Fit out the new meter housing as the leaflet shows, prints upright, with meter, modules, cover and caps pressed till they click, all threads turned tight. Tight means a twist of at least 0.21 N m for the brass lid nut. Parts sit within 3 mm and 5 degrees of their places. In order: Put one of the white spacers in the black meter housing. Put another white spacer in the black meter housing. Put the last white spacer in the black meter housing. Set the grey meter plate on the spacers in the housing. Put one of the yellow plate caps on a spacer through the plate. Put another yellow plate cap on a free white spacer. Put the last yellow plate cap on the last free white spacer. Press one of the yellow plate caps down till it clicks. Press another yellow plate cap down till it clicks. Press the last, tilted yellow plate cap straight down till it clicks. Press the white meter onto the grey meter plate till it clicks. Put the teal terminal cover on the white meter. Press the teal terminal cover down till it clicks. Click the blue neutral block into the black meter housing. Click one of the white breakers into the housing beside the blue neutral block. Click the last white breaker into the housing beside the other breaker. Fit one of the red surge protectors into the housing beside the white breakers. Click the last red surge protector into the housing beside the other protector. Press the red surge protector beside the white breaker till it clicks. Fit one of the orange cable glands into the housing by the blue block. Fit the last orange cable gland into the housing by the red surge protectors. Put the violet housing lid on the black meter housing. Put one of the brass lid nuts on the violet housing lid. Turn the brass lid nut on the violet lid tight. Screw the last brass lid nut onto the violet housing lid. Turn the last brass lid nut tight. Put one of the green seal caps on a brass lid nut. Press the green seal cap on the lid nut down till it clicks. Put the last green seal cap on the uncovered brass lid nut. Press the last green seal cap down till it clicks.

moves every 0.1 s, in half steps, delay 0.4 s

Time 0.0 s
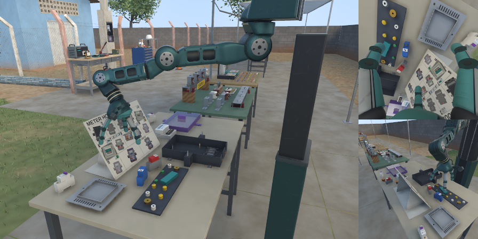C519 R440600481500600500414500551148t500416653i573542653m427542653e487522493

hold
B500500503
B501500512
B503500524
R499500498 B505500537
R498502496 B506500547
R499502496 B506500556
B507500564
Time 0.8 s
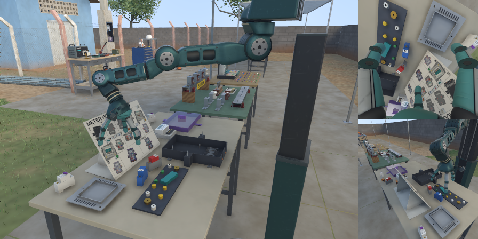C519 R440600476500600500412500548148t500416653i573542653m427542653e487522489

B508501570
B509501574
R502500498 B509501576
B510501578
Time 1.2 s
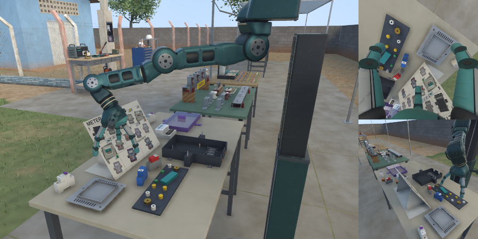C519 R441600453500600500405500533148t500416653i573542653m427542653e485523473

B509501576
B509501573
B508501569
R500498502 B507500562
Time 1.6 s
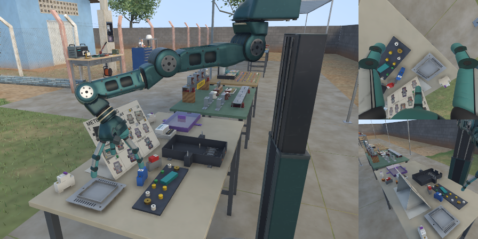C519 R449600421500600500401500510148t500416653i573542653m427542653e487522451

B506500553
B505500544
B504500534
R499500504 B503500522
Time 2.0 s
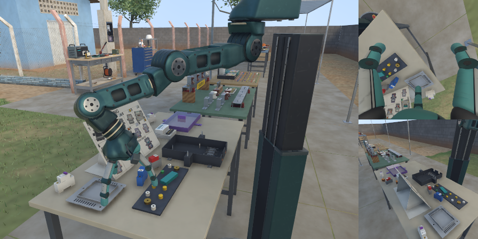C519 R462600394500600500401500489148t500416653i573542653m427542653e494522432

B502500509
R497498503 B502500497
B506500483
B513500469
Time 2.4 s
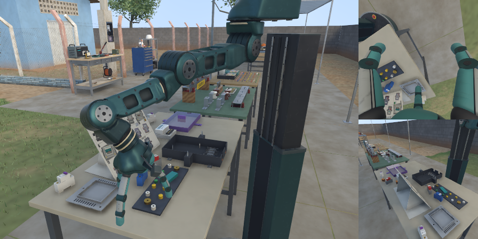C519 R471600382500600500402500478148t500416653i573542653m427542653e498522423

R495502503 B519499456
R491504502 B523499445
B526499437
R497500504 B529498430
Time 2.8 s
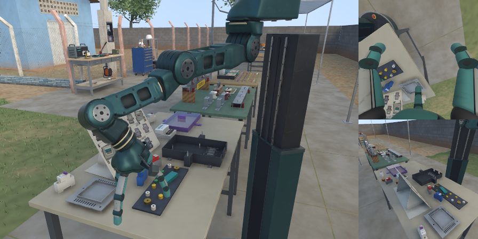C519 R465600386500600500402500483148t500416653i573542653m427542653e492522426

B531498425
B532498425
R500500502 B531498427
B530498430
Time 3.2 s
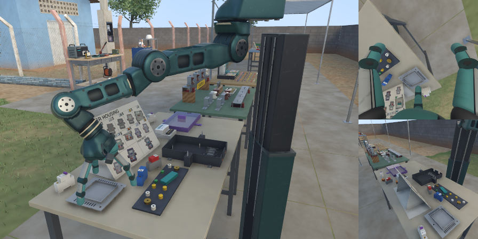C519 R436600407500600500400500501148t500416653i573542653m427542653e471522441

B527498437
B523499447
R504498497 B518499459
B513499470
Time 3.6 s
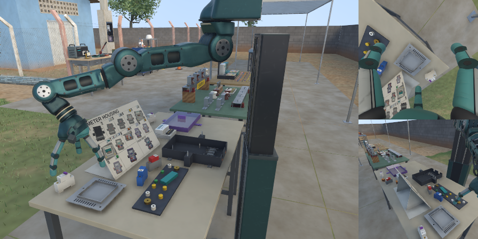C519 R408600440500600500403500523148t500416653i573542653m427542653e450522464

B507500483
R505498495
hold
hold
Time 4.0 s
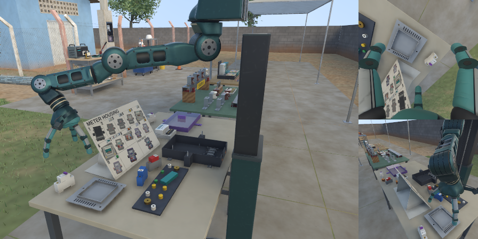C519 R395600462500600500407500536148t500416653i573542653m427542653e440522480

R500500500
hold
hold
hold
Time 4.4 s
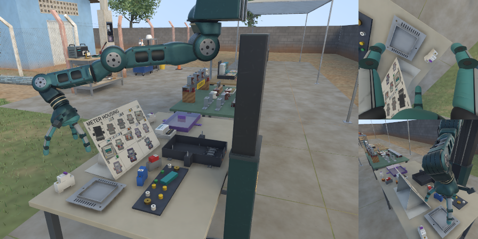C519 R395600462500600500407500537148t500416653i573542653m427542653e439522481

hold
hold
Rt500506500i493496500m507496500
Rt500520505i479488505m521488505
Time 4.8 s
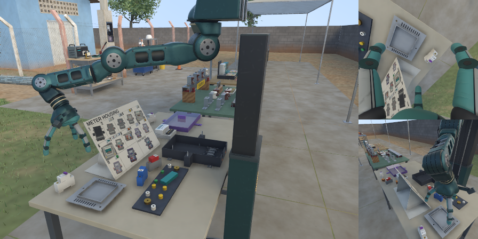C519 R394600463500600500407500537148t500416653i573542653m427542653e440522481

Rt500542507i471483506m529483506
Rt500542504i472484503m528484503
Rt500546496i472484499m528484499
Rt500547485i478487497m522487497
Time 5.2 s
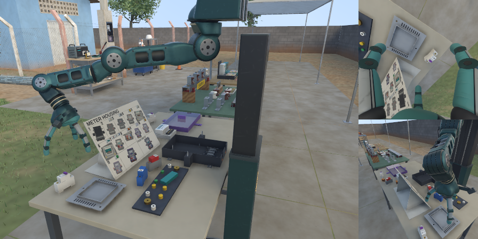C519 R394600462500600500407500537136t500423654i566538654m434538654e440522481

Rt500545477i483490495m517490495
Rt500539468
Rt500531467
Rt500522473
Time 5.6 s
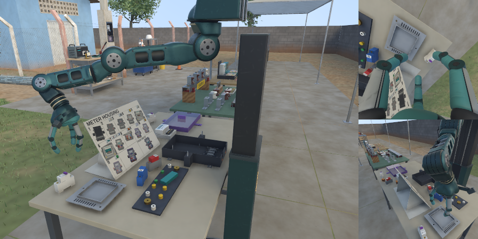C519 R394600462500600500407500537046t500480654i532518656m468519656e440522481

hold
Rt500504490
R500498500
R500490500t500500496e500490500
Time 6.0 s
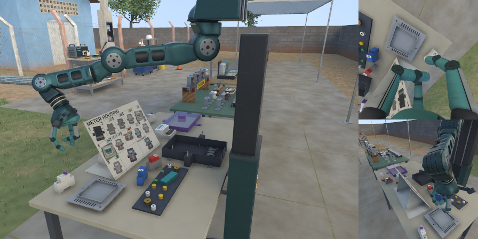C519 R394600462500600500407500537035t500525616i523513652m477513652e440522481

R500474500t500500497e500474500
R500462500e500460500
R502460499e500458500
R502470501e500472500
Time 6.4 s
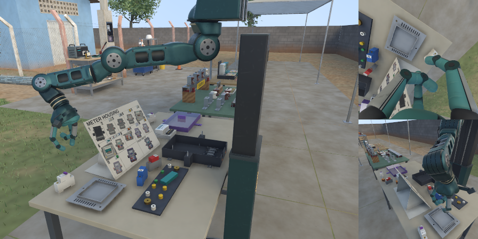C519 R394599462500600500407500537038t500529606i523513652m477513652e440521481

Rt500500501e499488498
hold
Rt500500502
hold
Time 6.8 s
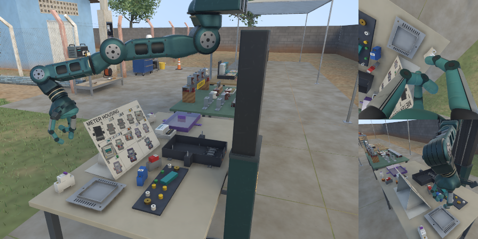C519 R394591462500600500407500537038t500529604i523513652m477513652e440513481

hold
R508514491499510496500
R513528486498520494500
R512524490499514496500
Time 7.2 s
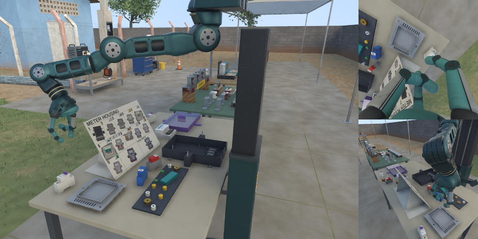C519 R394591462500600500407500537038t500530606i523513652m477513652e440513481

R503508497
hold
hold
hold
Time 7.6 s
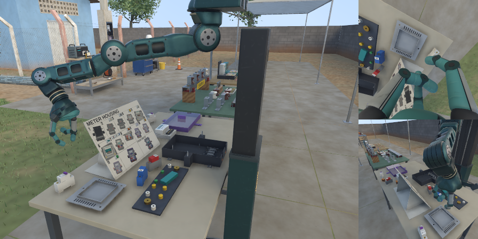C519 R396595461503600499411503545038t500530606i523513652m477513652e440516481

hold
hold
hold
hold
hold
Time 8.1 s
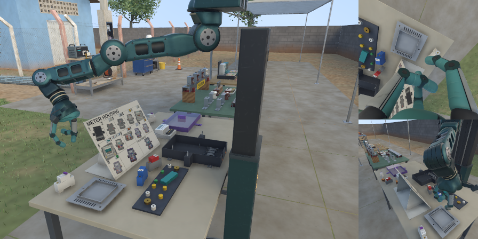C519 R396595461503600499411503545038t500529606i523513652m477513652e440516481

hold
hold
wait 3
R507516494499510496500
R513528488496518495500
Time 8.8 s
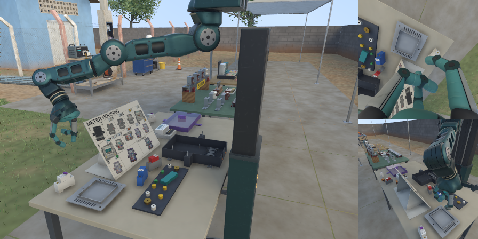C519 R396595461503600499411503545038t500529606i523513652m477513652e440516481

R510522491
R501506498500504500500
hold
hold
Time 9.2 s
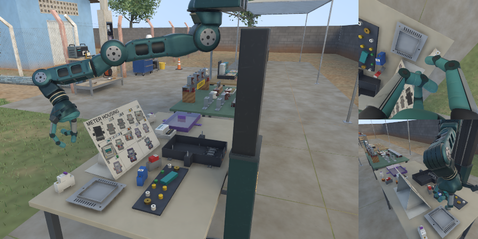C519 R398598460505600498413505549038t500530606i523513652m477513652e440518481

hold
hold
hold
hold
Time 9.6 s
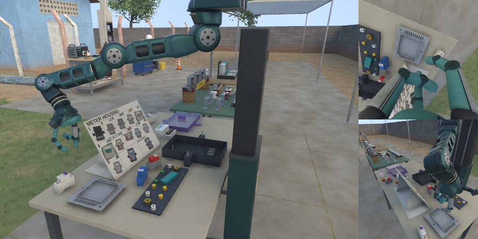C519 R398600459505600498415505552038t500530606i523513652m477513652e440518481

hold
hold
hold
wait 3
R507514494499508496500
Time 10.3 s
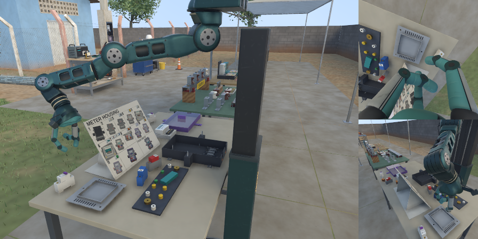C519 R398600459505600498415505552038t500530606i523513652m477513652e440518481

R511524488496514495500
R510520491497510497500
hold
hold
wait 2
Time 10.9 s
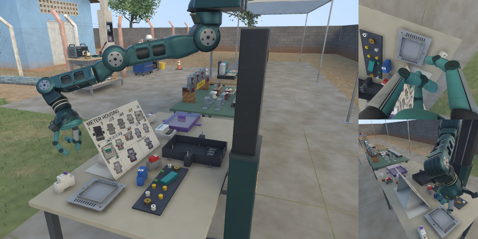C519 R400603457507600496419508558038t500529606i523513652m477513652e441521482

R500502500
R500508500500502500500
R500516500500504500500
R502524499500506500500
R504532501498508501500
R506540500498510501500e514556506
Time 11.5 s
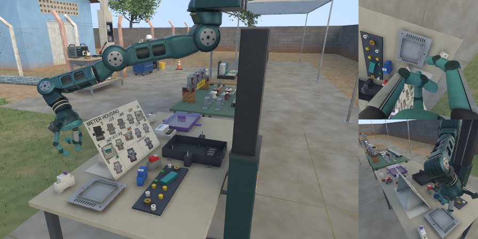C519 R400603457507600496419508558038t500530606i523513652m477513652e441522482

R509546502498510499500e528574509
R515552502498512499500e528578510
R519554501498514499500e534576511
R527556500496514499500e541580513
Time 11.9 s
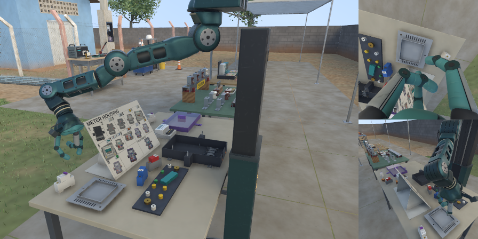C519 R400609457507600495422509562038t500529606i523513652m477513652e443530483

R536558502496516499500
R545558503496516499500
R552556506495516497500
R558550506495516497500
